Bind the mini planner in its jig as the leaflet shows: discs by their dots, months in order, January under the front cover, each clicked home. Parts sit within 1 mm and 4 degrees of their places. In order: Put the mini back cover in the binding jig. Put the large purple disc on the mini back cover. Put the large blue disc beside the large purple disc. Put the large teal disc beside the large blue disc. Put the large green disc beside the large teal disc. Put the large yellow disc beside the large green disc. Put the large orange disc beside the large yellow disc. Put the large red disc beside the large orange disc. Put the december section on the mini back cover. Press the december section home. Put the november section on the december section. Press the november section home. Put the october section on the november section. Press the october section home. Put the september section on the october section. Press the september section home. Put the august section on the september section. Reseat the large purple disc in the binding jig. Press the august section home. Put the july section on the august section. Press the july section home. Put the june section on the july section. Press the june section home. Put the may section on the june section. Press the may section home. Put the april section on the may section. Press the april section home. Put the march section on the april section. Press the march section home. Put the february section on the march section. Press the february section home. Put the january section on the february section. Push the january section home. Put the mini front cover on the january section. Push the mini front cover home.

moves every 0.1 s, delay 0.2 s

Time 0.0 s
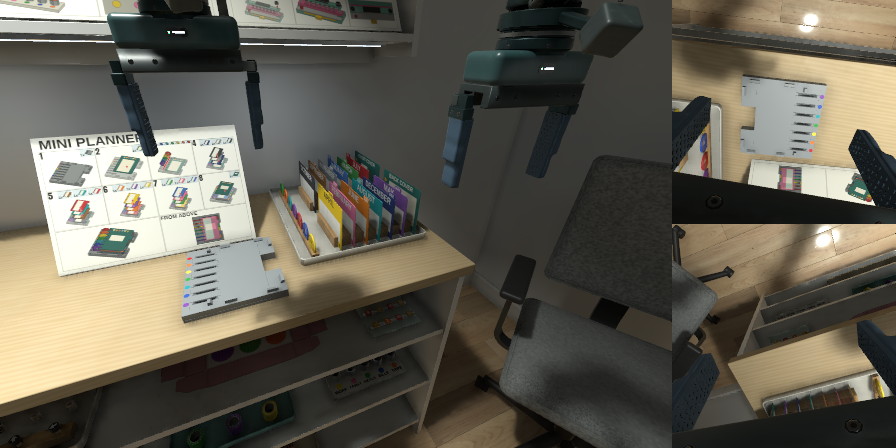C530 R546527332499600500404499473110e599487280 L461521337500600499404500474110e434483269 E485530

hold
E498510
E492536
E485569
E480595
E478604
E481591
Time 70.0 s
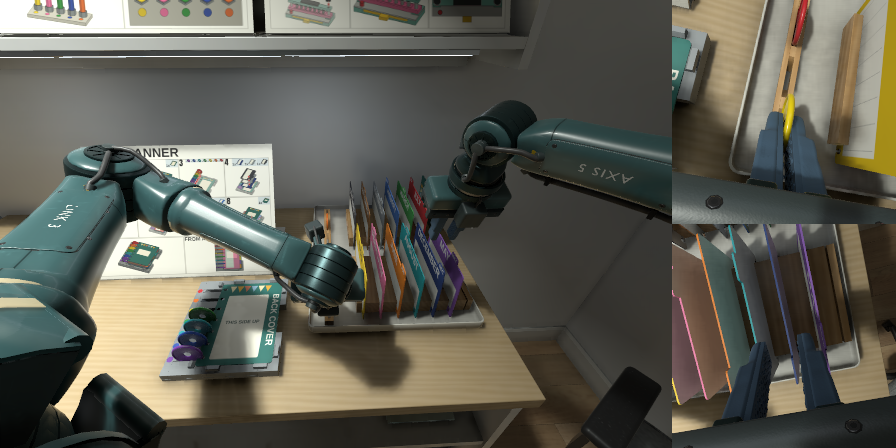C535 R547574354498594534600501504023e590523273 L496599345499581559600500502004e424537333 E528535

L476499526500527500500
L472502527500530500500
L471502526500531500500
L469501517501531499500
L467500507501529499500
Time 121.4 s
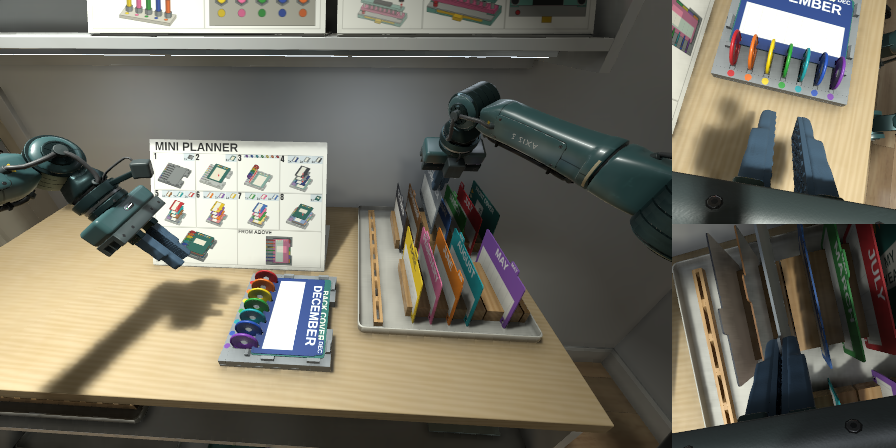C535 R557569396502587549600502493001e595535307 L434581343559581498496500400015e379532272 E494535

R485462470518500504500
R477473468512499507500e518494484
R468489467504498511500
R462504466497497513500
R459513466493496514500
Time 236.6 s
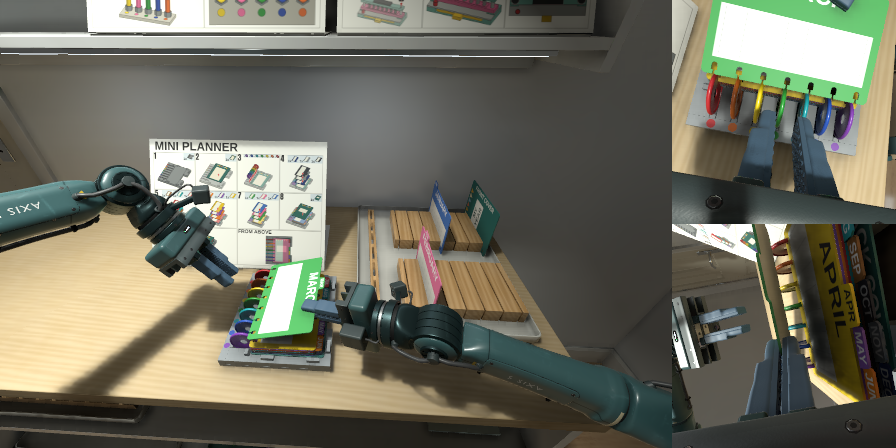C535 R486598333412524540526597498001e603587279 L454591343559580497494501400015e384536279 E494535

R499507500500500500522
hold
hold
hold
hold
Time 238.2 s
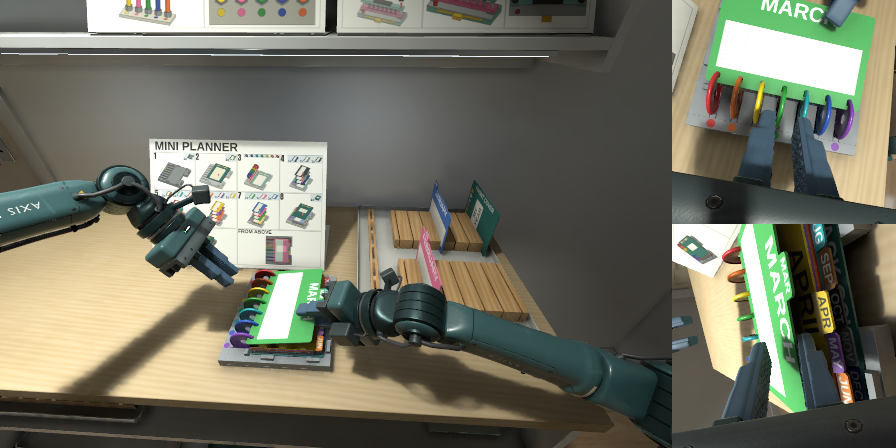C535 R486603333428558539561579496023e597584289 L454591343559580497494501400015e384536279 E494535

R512499499
R509496499
R506492501500500499500e505491503
R501487503498499497500
R498485505495497494500
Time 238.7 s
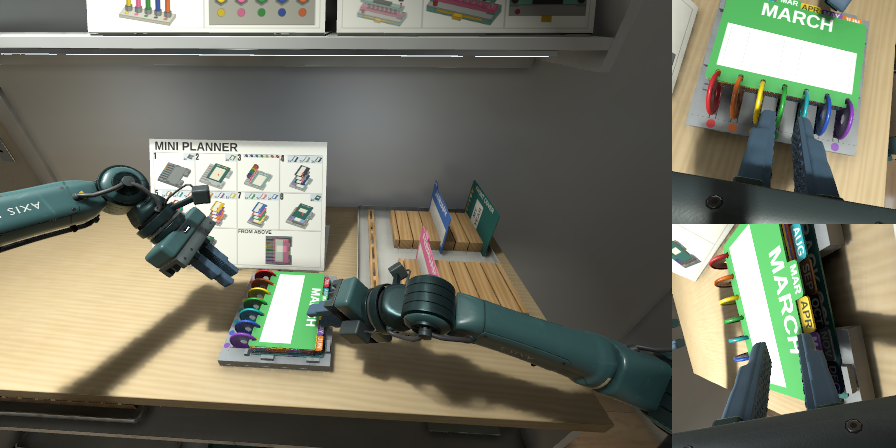C535 R491602333430561538564577495023e600581289 L454591343559580497494501400015e384536279 E494535

R495491510491493487500
R492498514487490482477
R492501516484489479500
R493500515485490480500
R495499510489493486500
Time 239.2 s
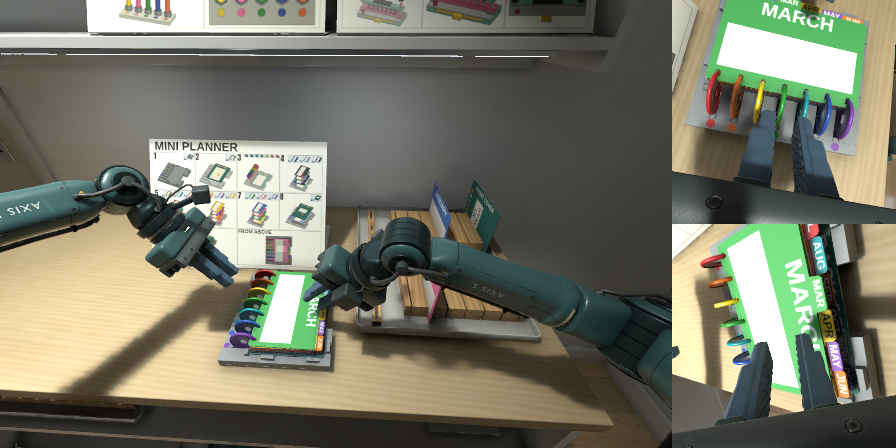C535 R488598339445582516582556493011e587570304 L454591343559580497494501400015e384536279 E494535

R498499505494496492500
R500500502497498496500
R500500501
hold
hold
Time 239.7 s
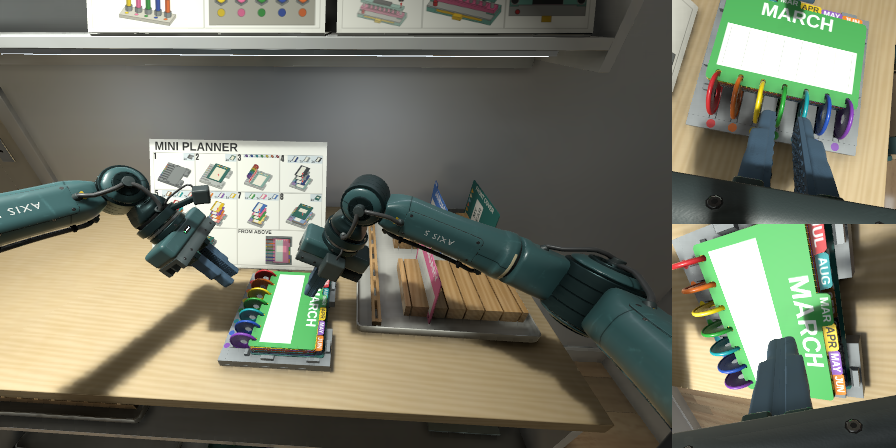C535 R487598341457590502590543494000e577564310 L454591343559580497494501400015e384536279 E494535

R493502500
R485505501
R472509502
R464511503
R467515502
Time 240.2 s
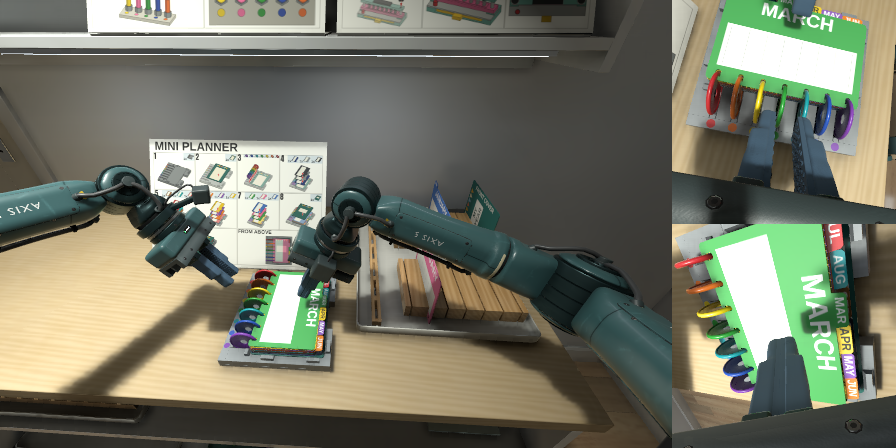C535 R480600342457590502590543494000e571565312 L453591343559580497494501400015e384536279 E494535

R476517501501500500500
R486518501
R494517501
R498515500
R498517500
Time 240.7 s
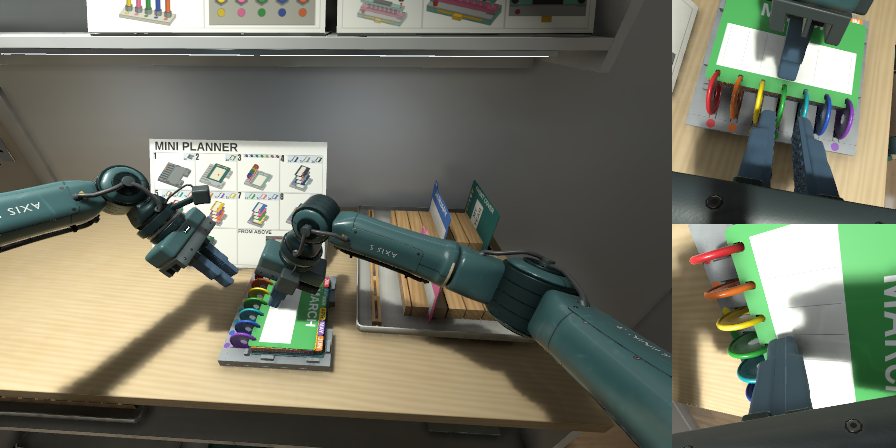C535 R469607343457590503590543494000e561567312 L453591343559580497494501400015e384536279 E494535

R497517500
hold
R498513500
R499507500
R499493500
R502478501500500500524
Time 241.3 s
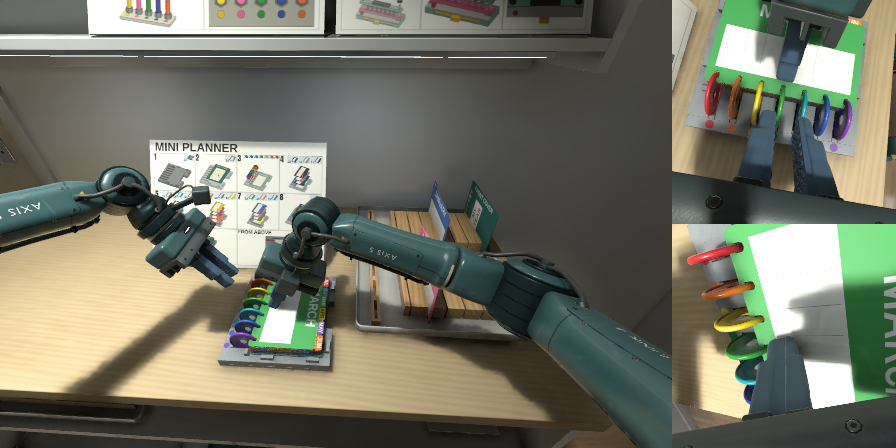C535 R469607343457590503590543494000e561568312 L453591343559580497494501400015e384536279 E494535

R509468502501500499500
R521470503502501497500
R535478505504501494500
R548482508506501492500
R556482509506502491500
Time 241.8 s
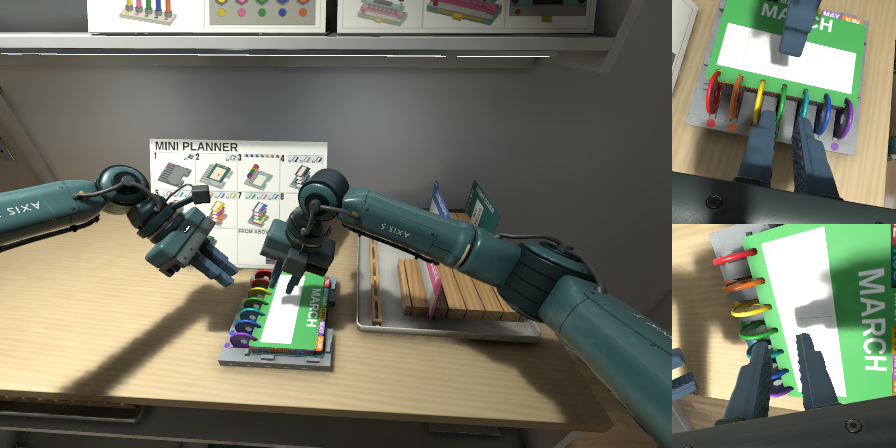C535 R478595344462592506592538495024e567560314 L454591343559580497494501400015e384536279 E494535

R560482509507502490500
R562484509507502489500
R562486509507502489500
R562487509507502488500
R563488509507501488500
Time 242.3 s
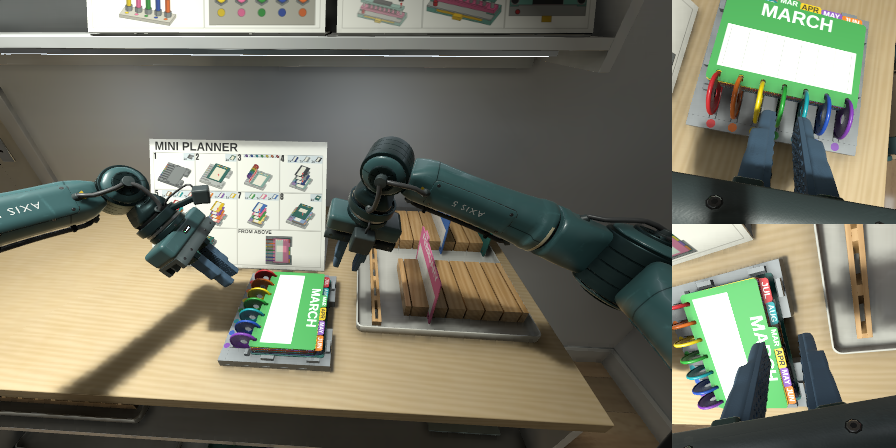C535 R510585349480596520598521495024e588552310 L454591343559580497494501400015e384536279 E494535

R561490509507501489500
R558491509507502490500
R546493506505502491500
R532495504504501494500
R516497502502500497500
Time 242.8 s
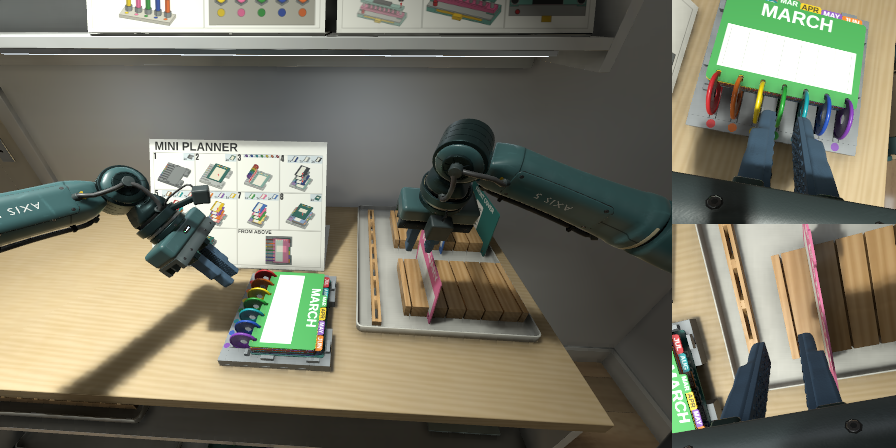C535 R541580353500595532600503494024e605547300 L453591343559580497494501400015e384536279 E494535

R505499501
hold
hold
R500507501
R500514501
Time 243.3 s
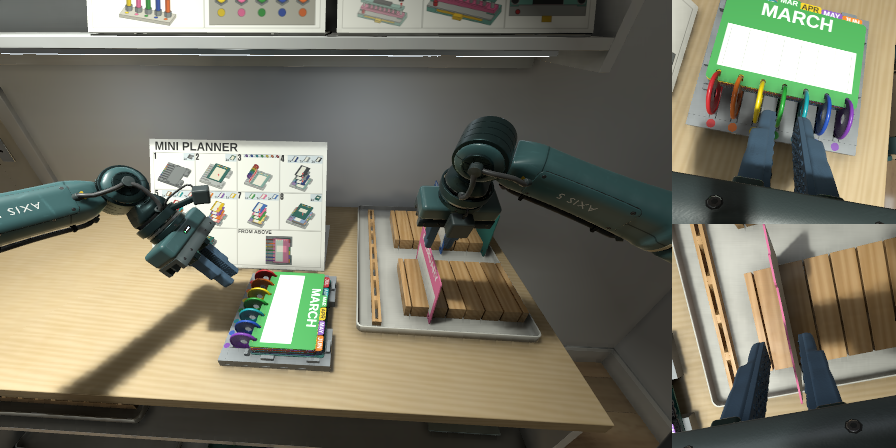C535 R546579354502594534600500494024e607546298 L454591343559580497494501400015e384536279 E494535

R501520501
R501522501
R500522500
R500519500
R500513500
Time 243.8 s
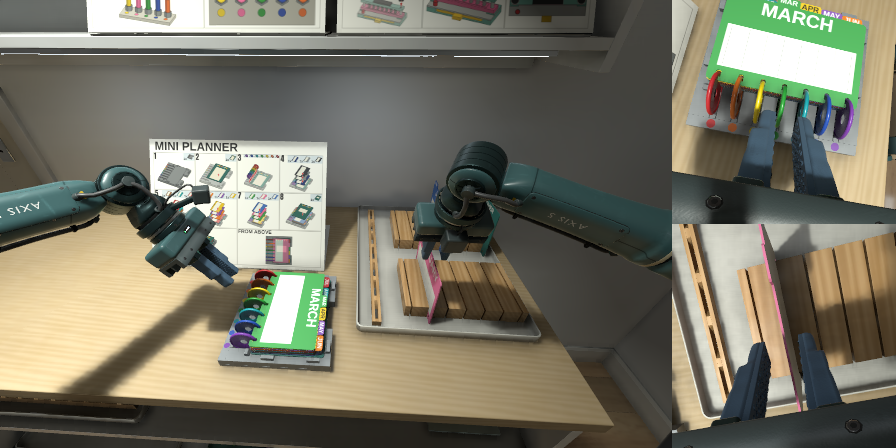C535 R546589354502594534600500494024e608550297 L454591343559580497494501400015e384536279 E494535

R500507500
hold
hold
R500500500500500500476
hold
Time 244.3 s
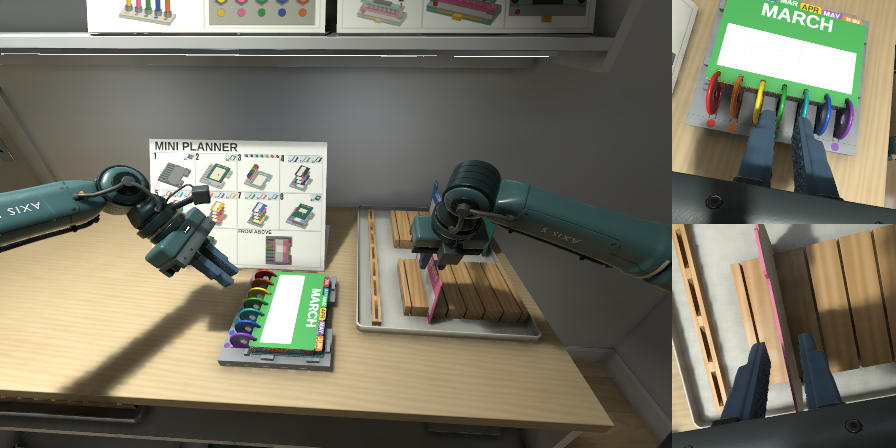C535 R546593355502594534600500494024e608552297 L454591343559580497494501400015e384536279 E494535

hold
hold
hold
hold
hold
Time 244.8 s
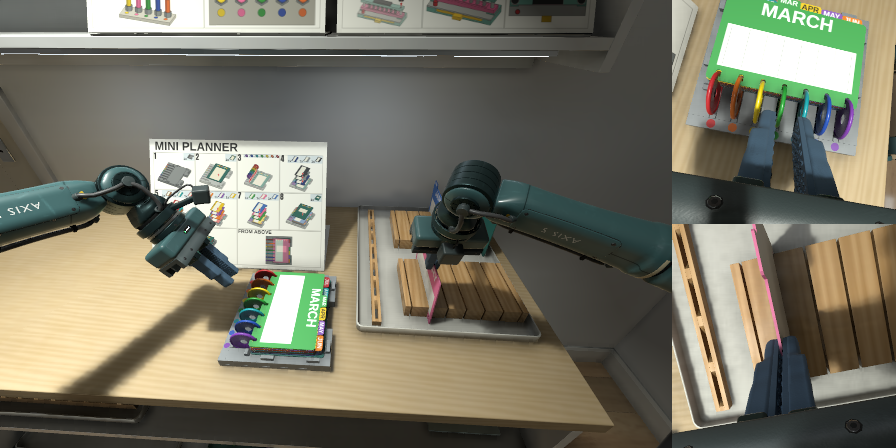C535 R546593355502594534600500493001e608552297 L454591343559580497494501400015e384536279 E494535

hold
R500490500
R498480499500500501500
R491472497500500506500
R480470494500500513500e502490500
R465478489500500523500
R457492485501500530500
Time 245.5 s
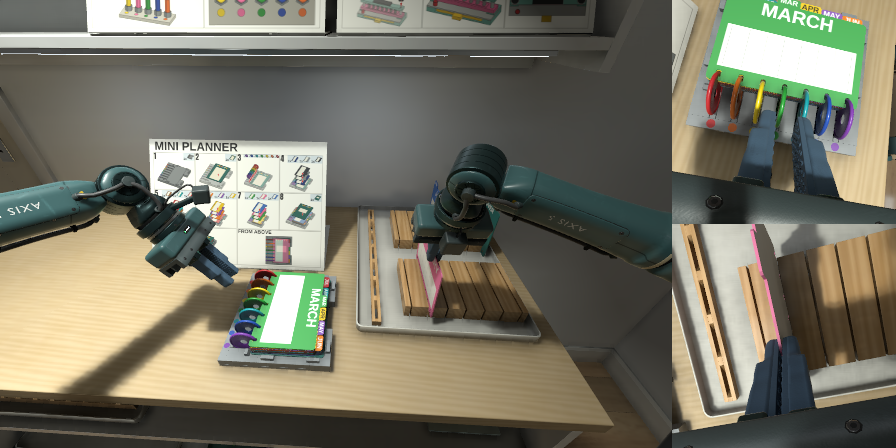C535 R543584354497594534600506493001e608548297 L453591343559580497494501400015e384536279 E494535

R452504484502500533500
R449509484502500533500
R447511483503500532500
R447512483503500532500
R447513483503500532500
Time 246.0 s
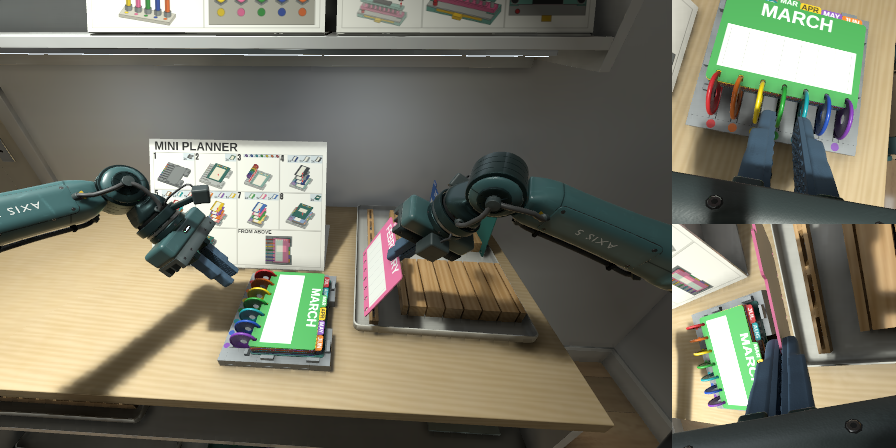C535 R519582346448577536582557494001e612559291 L454591343559580497494501400015e384536279 E494535

R448514483502500532500
R454517485502500529500e486541486
R462519488502500524500
R474518491502500517500
R485514495501500511500
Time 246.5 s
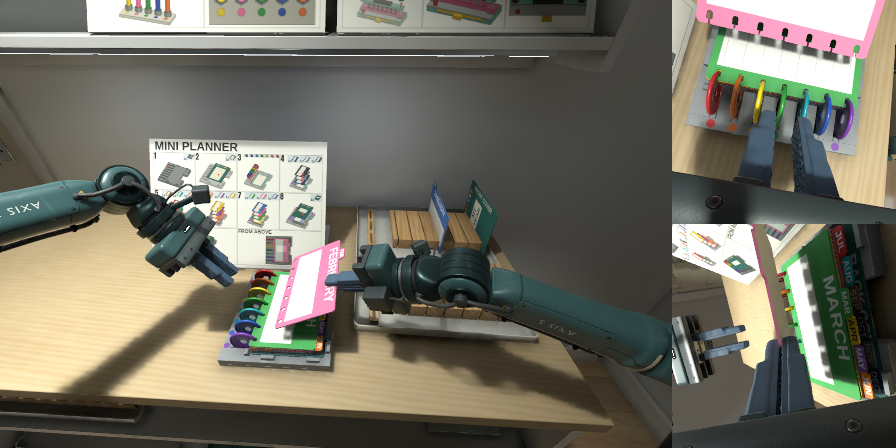C535 R493590338416537539539592497001e606580284 L454591343559580497494501400015e384536279 E494535

R493507498
hold
hold
hold
R501502501
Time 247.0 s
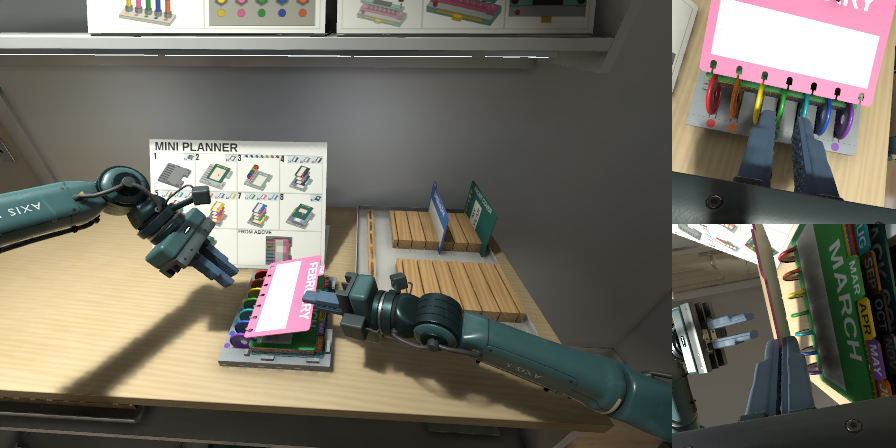C535 R487595336412525540526597498001e603585281 L454592343559580497494501400015e384536279 E494535

R502504501
R502506501500499501500
R502507501
R501509501
R500511500
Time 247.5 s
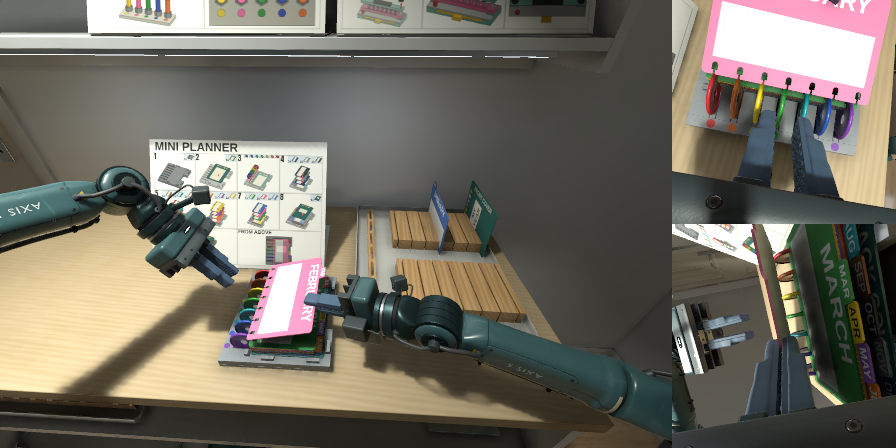C535 R487597336411524539525597498001e604584282 L454592343559580497494501400015e384536279 E494535

R499509499
R499506500500500500522
hold
hold
hold
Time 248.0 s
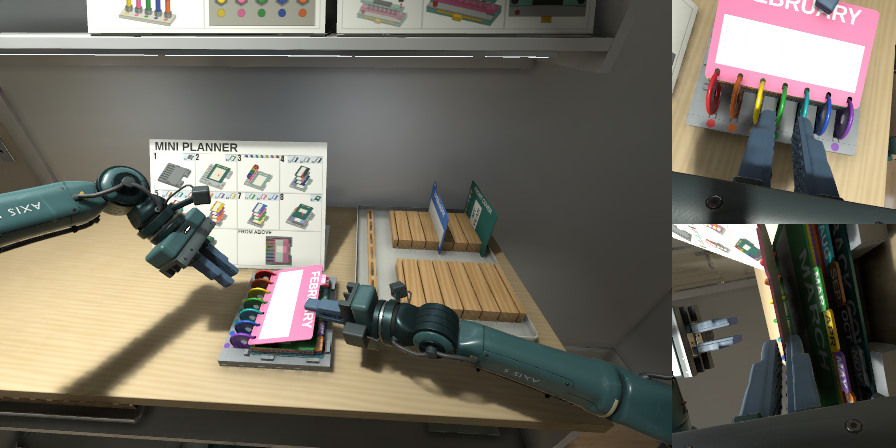C535 R487601336411524539525597498015e603585281 L454592343559580497494501400015e384536279 E494535

hold
R501500500500500499500
R500500500500500497500
R499501500500500490500
R499503500499500482500e492497512
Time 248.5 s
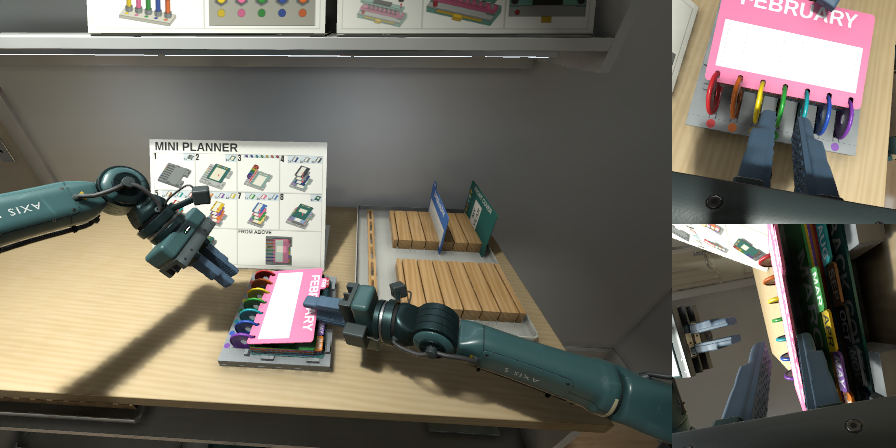C535 R487601336412526539527596498023e603585281 L454592343559580497494501400015e384536279 E494535

R500504501499500476500
R500504500499500474500
R504502500499500481500
R508501500499500490500
R512502500499500496500
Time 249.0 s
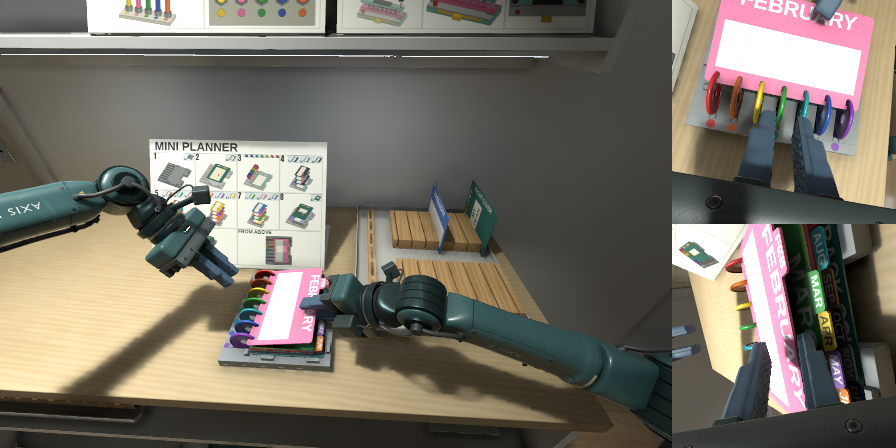C535 R488603336427557538561579497023e597582290 L454592343559580497494501400015e385536279 E494535

R512500499
R509496499
R505492500500500499500e505491503
R501487502498499497500
R497485504495497493500
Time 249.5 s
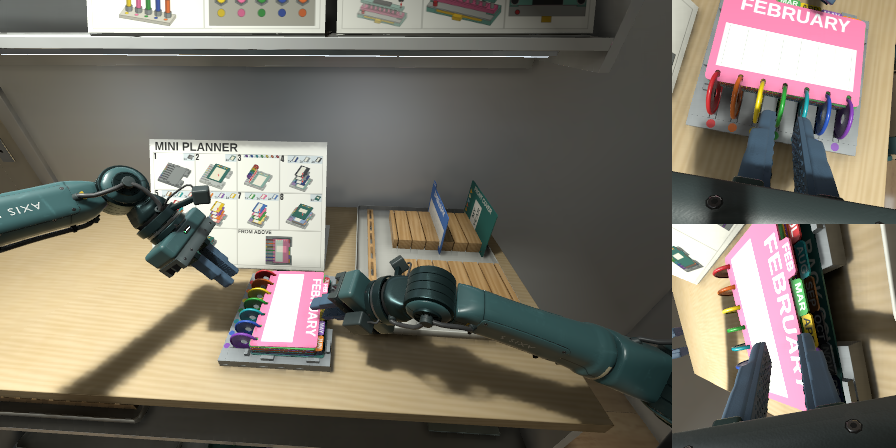C535 R492601336430561538564577496023e601579290 L454591343559580497494501400015e384536279 E494535

R494491507491493487500
R493498510487490481477
R492500510485489479500
R492500509485490480500
R495499506489493486500
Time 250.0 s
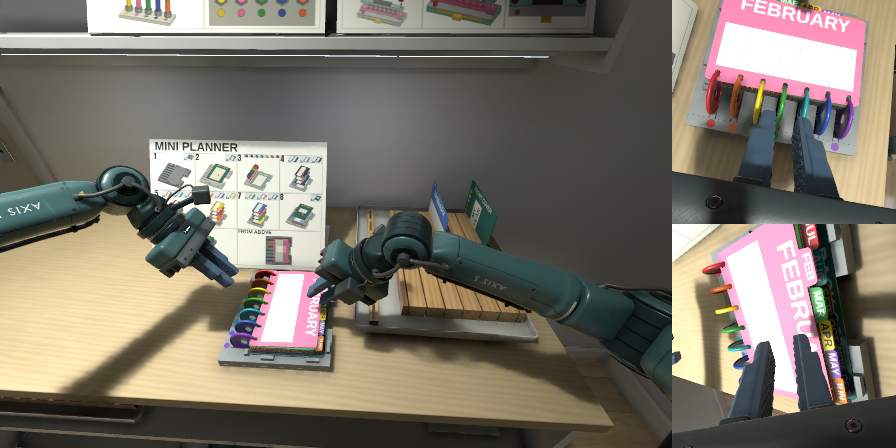C535 R489598340445582515583556494008e588568305 L454592343559580497494501400015e384536279 E494535

R497499503494496492500
R500500502497498496500
R500500501
hold
hold
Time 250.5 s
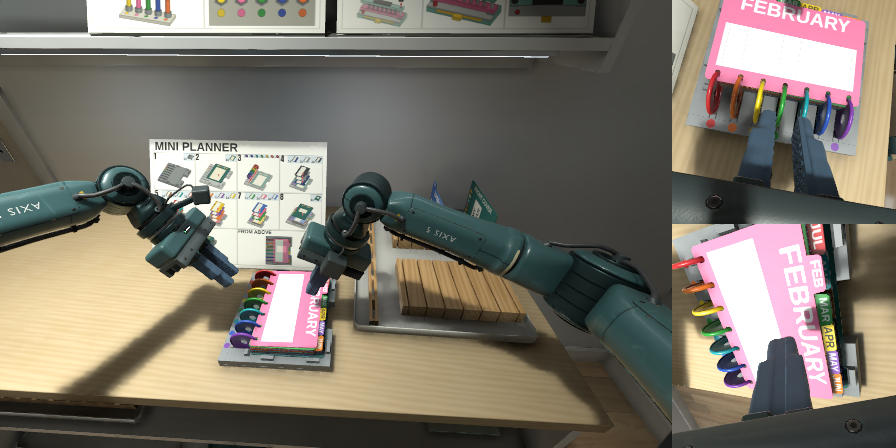C535 R488597342458591501590542495000e578563311 L454591343559580497494501400015e384536279 E494535

R493502500
R485505501
R472509502
R464512502
R467515501
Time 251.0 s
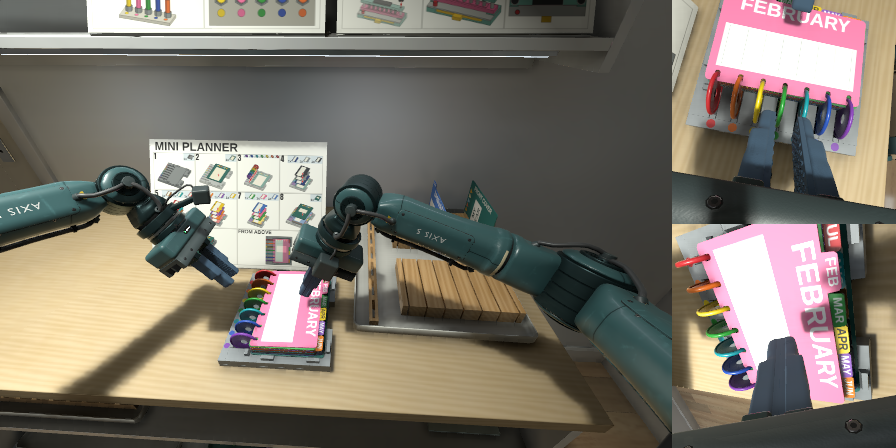C535 R481599342458591501590542495000e572564312 L453591343559580497494501400015e384536279 E494535

R476517501501500500500
R486518501
R494516501
R498515500
R498518500
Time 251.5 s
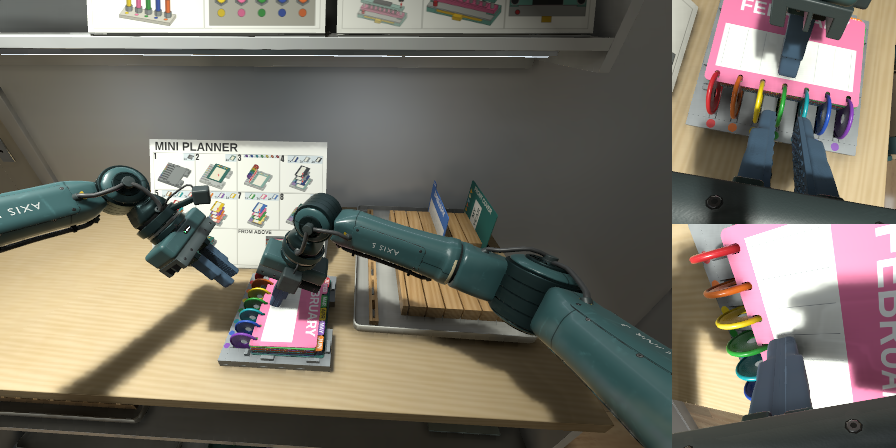C535 R470607343457590502590543495000e561566313 L453591343559580497494501400015e384536279 E494535

R498517500
hold
R499513500
R500507500
R500493500
R502478501500500500524
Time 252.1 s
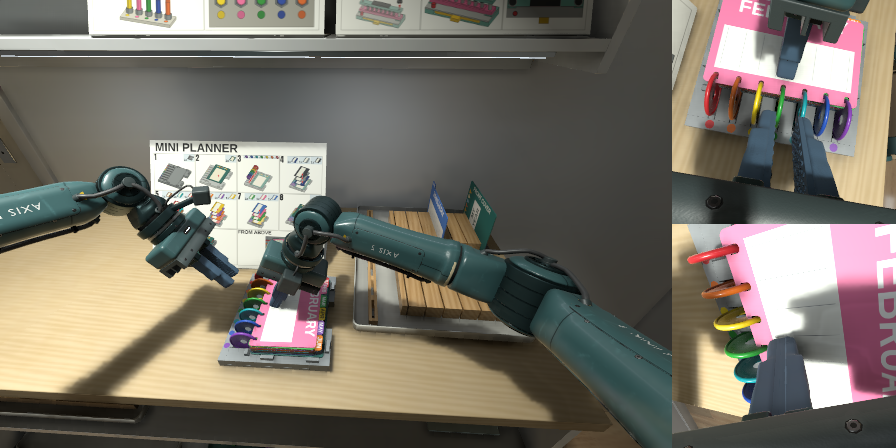C535 R470607343457590502590543495000e561567313 L453592343559580497494501400015e384536279 E494535

R509469505501500500500
R519473511502501498500
R531482519503501496500
R542489526503501494500
R550490530504501493500
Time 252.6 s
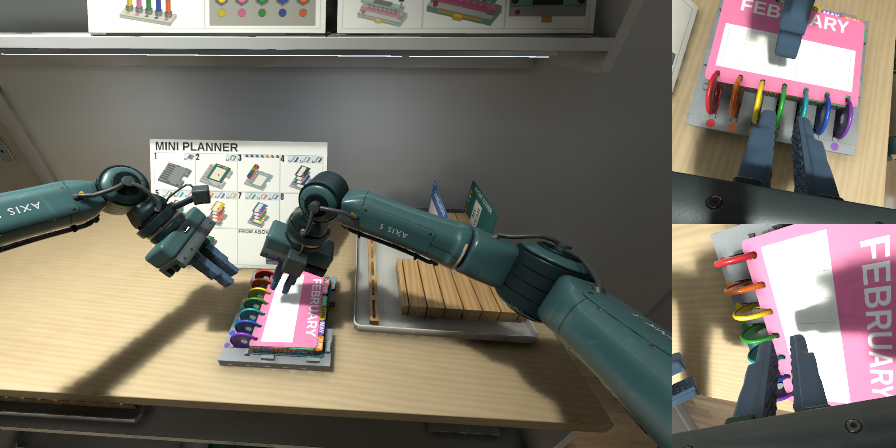C535 R475596346460591504591541495021e566560314 L454591343559580497494501400015e384536279 E494535

R553489532505501493500
R554490533505501493500
R554490533505502493500
R554490533505502492500
R554490533505501492500
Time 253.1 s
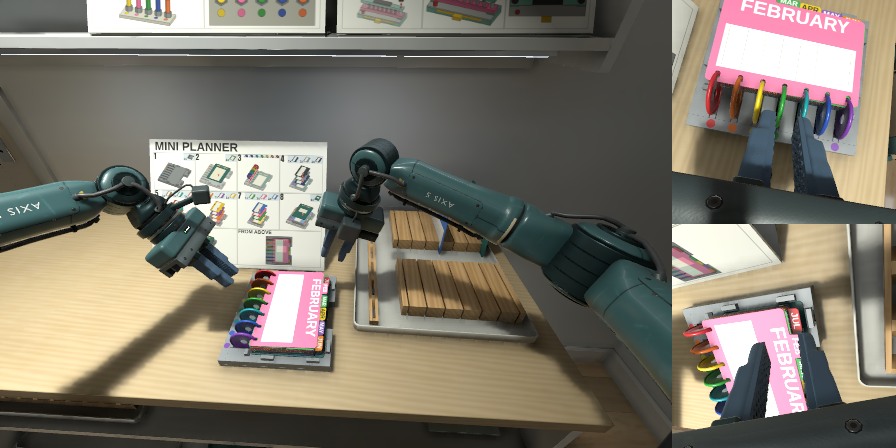C535 R503590363471595513596529496024e580553313 L454591343559580497494501400015e384536279 E494535

R554491533505501492500
R553491534505502493500
R553491534505502493500
R553491534506501492500
R553491533506501492500
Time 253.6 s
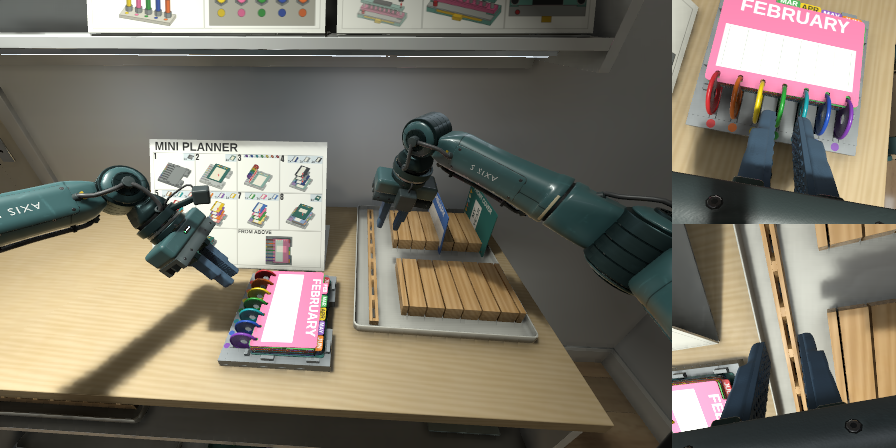C535 R533585381485596522599516496024e587546311 L454591343559580497494501400015e384536279 E494535

R553491533505502492500
R549492531505502493500
R540493526505501494500
R527495518503501496500
R515497510502500497500
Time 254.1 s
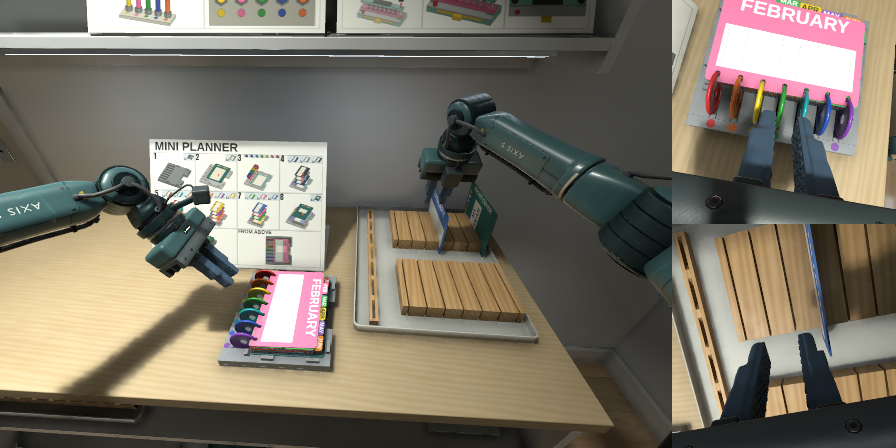C535 R561580399499595532600503494024e586541312 L454592343559580497494501400015e384536279 E494535

R506499504
R502500501
hold
hold
R498506501500501501500
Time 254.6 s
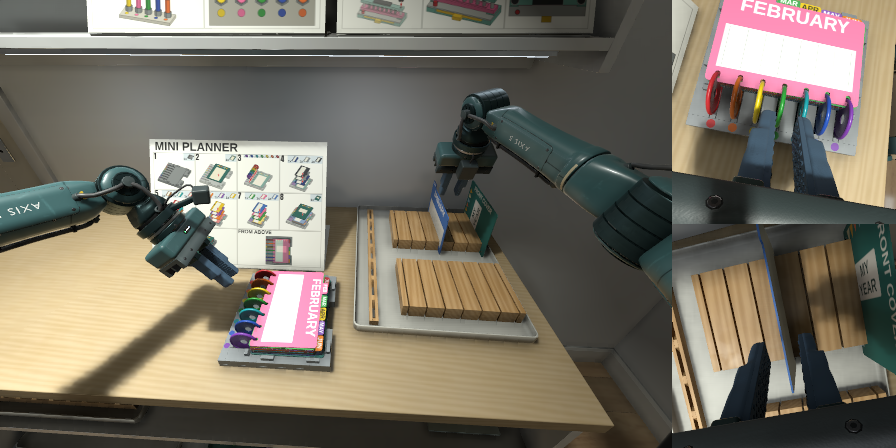C535 R567579403502594534600500494024e585540312 L454591343559580497494501400015e384536279 E494535

R497513502
R497519502
R498522501500501500500
R499522500
R499520500
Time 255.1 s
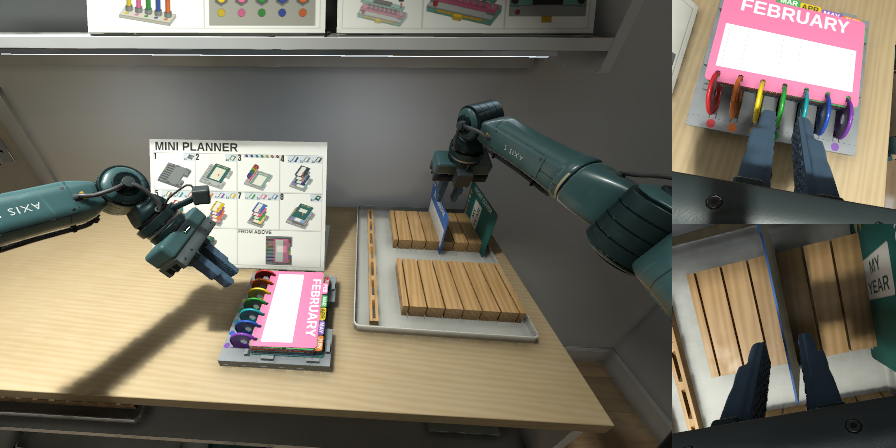C535 R566587403502594534600501492024e584543313 L454591343559580497494501400015e384536279 E494535

R500514500
R500507500
hold
hold
R500500500500500500476
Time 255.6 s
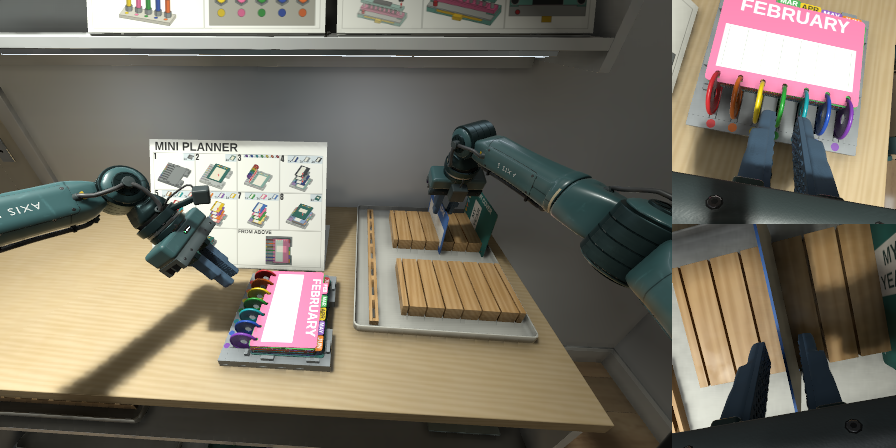C535 R566593403502594534600501492024e584546312 L454591343559580497494501400015e384536279 E494535

hold
hold
hold
hold
hold
hold
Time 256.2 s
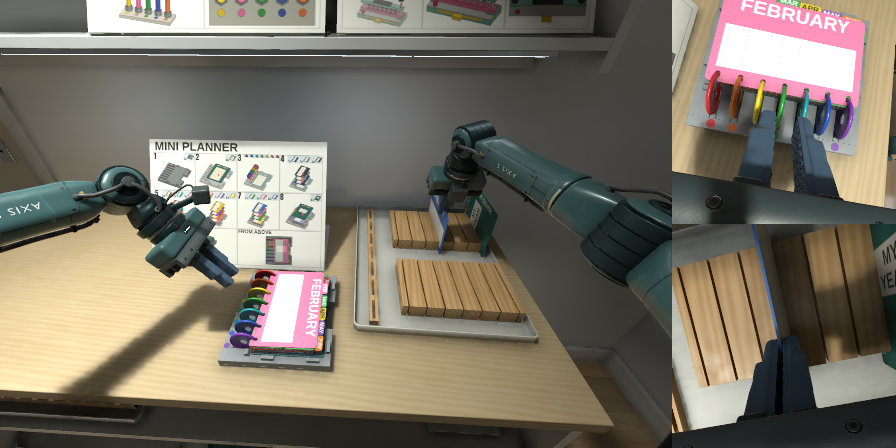C535 R566593403502594534600500492001e584546312 L454591343559580497494501400015e384536279 E494535

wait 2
R499490500 L500506500
R498480499 L501513500500500500540
R495473492500500501500 L501518499499500501540
R489473482501500503500 L501518499499499501540
R480482468501500507500 L500512499500499500535
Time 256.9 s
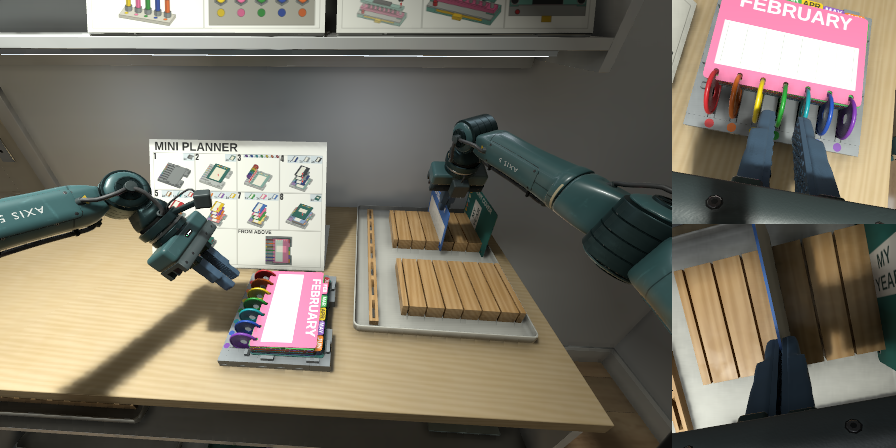C535 R565588403503594534600500492001e585543312 L454595343559580497494500400025e385538280 E494535

R472494456500500511500 L500505500
R466502453500500516500
R463504455501500521500
R461505457501500524500
R461505459501500526500
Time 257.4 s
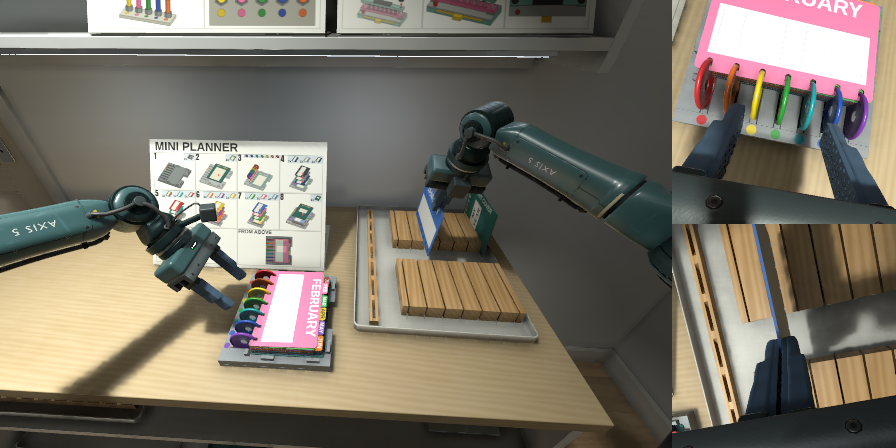C535 R551581383484592536598520493001e603548301 L454600343559581497495500400064e385539280 E494535

R460506459501499526500
R459506459501499526500
R459507459501500526500
R459507460501500525500
R458508459501499525500
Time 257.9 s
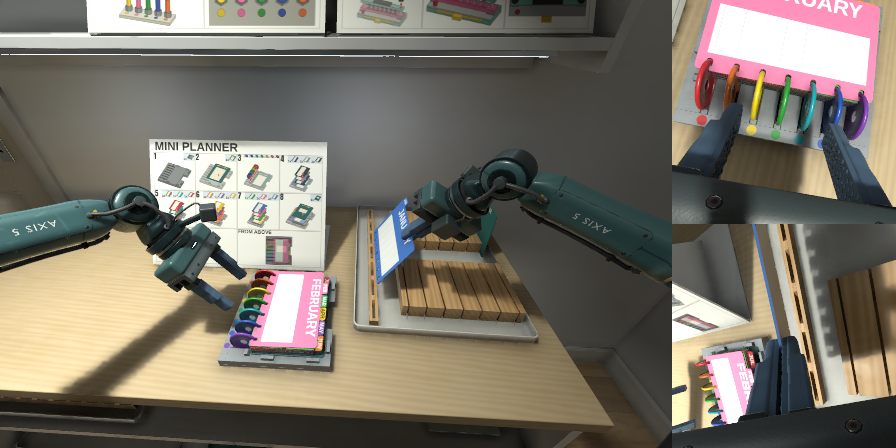C535 R530584360444574538578562495001e615558288 L454600343559581497495500400064e385539280 E494535

R457507459501499525500
R457508461502500524500e500522486
R457509464502500523500
R457511473501499519500
R458512484501499513500
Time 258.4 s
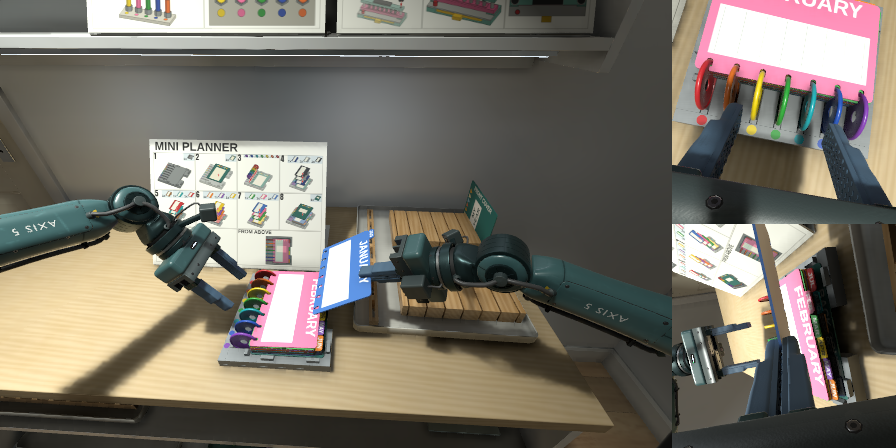C535 R507588339418541540543590497001e616570278 L454599343559581497495500400064e385539280 E494535

R464512493501500508500
R473511499500500504500
R483508501
R492504501
hold
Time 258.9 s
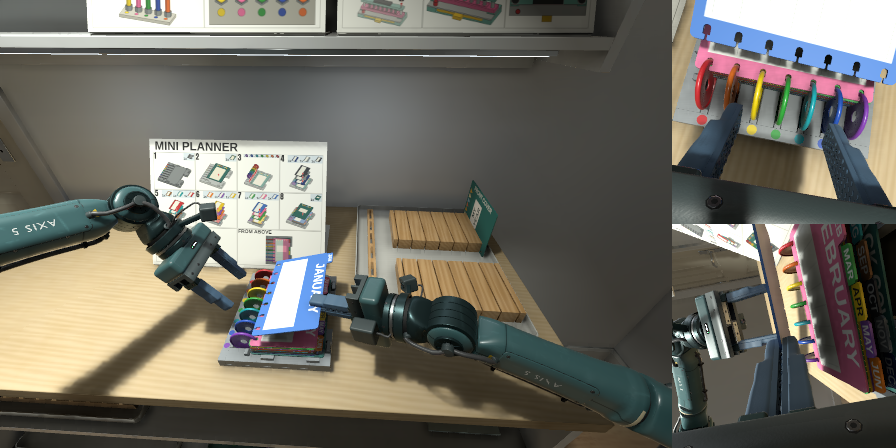C535 R488594333411524539526597498001e603588278 L454599343559581497495500400064e385539280 E494535

R500500500
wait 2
R501502500
R501504501 L501500500
R502505501500499501500 L505501499
R501506501 L512502499
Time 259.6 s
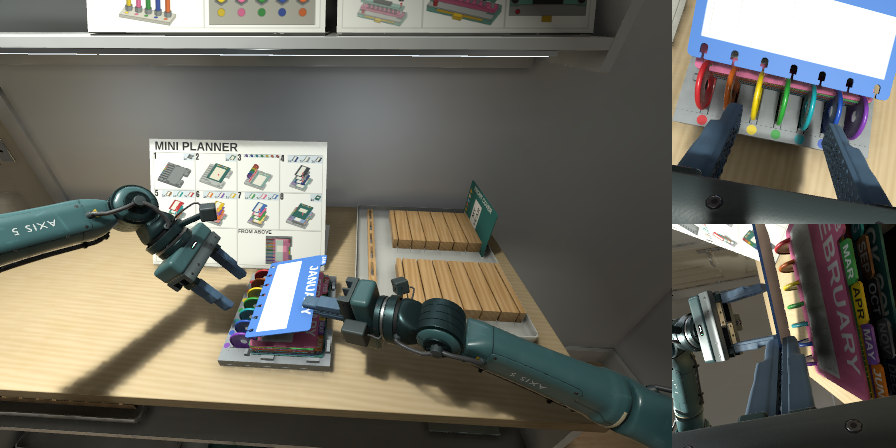C535 R487596333411525539526597498001e603588278 L454599343559581497495500400064e385539280 E494535

R501509501 L521503499e508496509
R500510500 L527503499
R500507500 L527503499
R500505500 L522505499
L514507499
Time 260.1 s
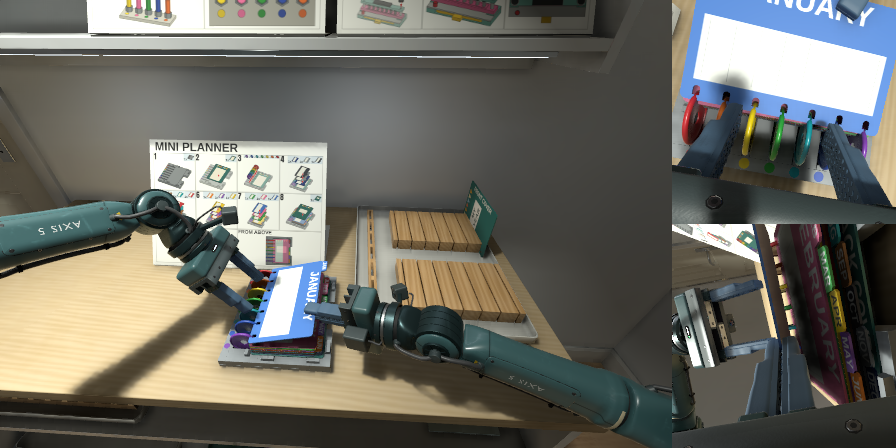C535 R487600333411524538525597498001e603588278 L466601342559581497495500400064e389539284 E494535

L506509499
L501511500500501501500
L500511500
L500507500500500500500
R500499500500500500522 L500505500
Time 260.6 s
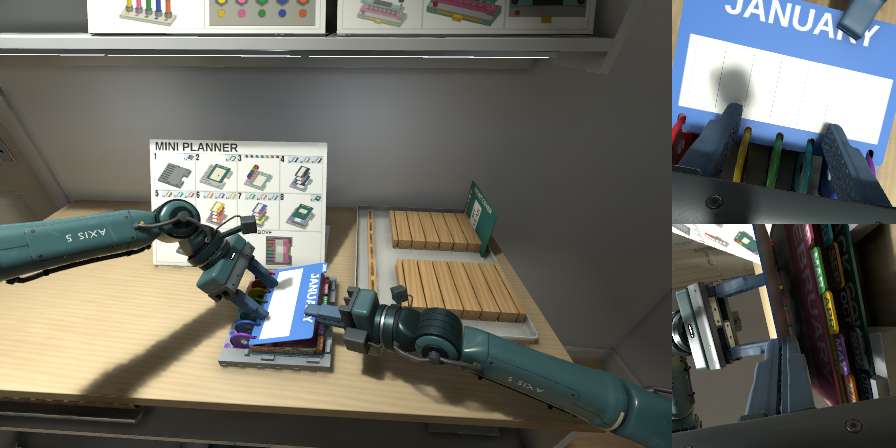C535 R487601333411524538525597498001e603588278 L469606342558581496494500400064e392541286 E494535

hold
hold
hold
hold
R499499500500500498500
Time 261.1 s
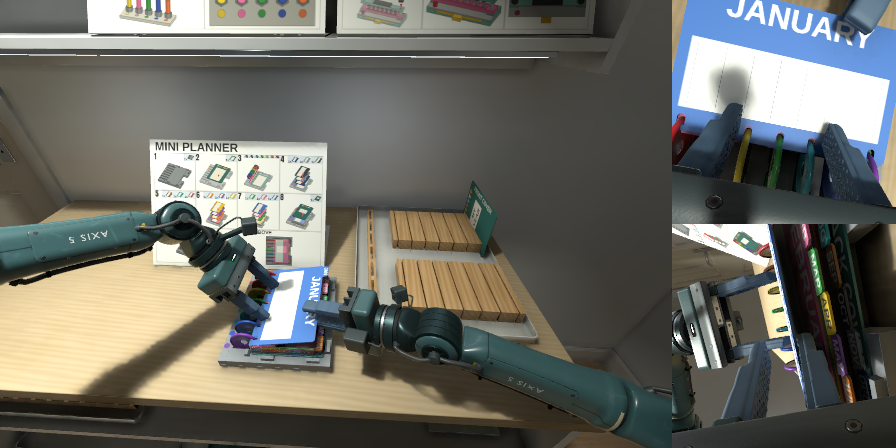C535 R487601333411524538526597498023e603588278 L469606342559581496494500400064e392541286 E494535

R499500500500500494500e498499505
R499502500499500485500
R499503500499500476500
R500502501499500474500
R502502501499500478500 L500504500
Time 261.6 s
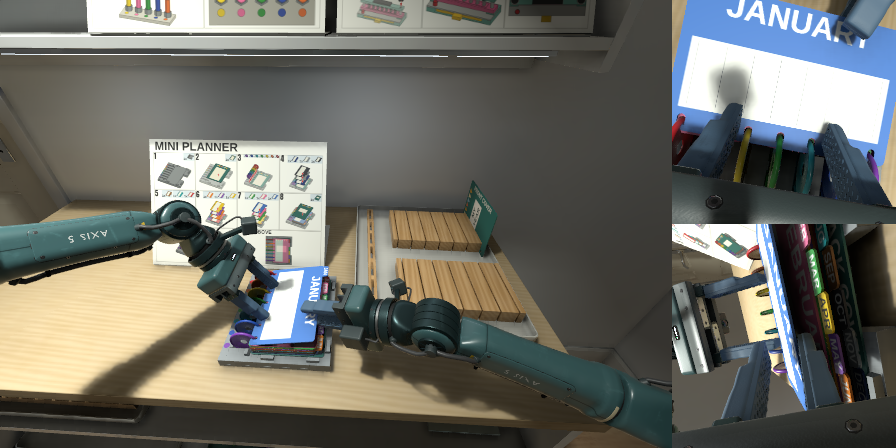C535 R487602333418543538546589497023e600587282 L469606342559581496494500400064e392541286 E494535

R506502500499500487500e496489514
R510500499500500495500
R512500500
R511498500
R507491500
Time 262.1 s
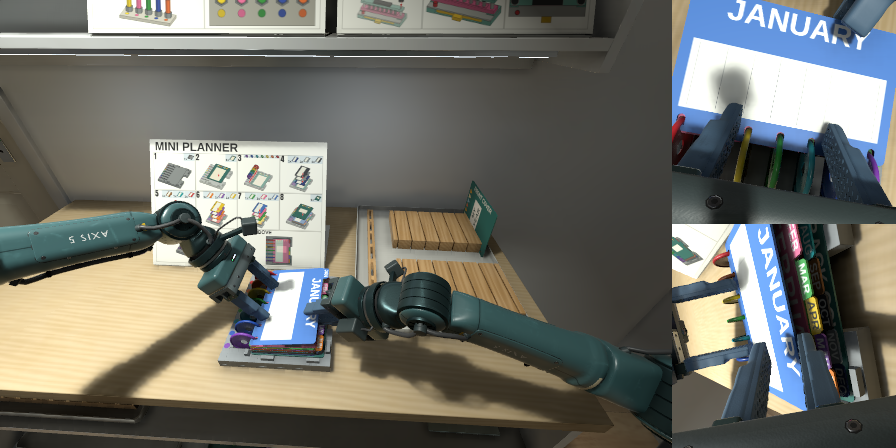C535 R491603333430560538564577497023e599583288 L469606342559581496494500400064e392541287 E494535

R504485501498499498500
R506480505495497494500
R511479508492494489500
R518477512488491482500
R522475514484489478500
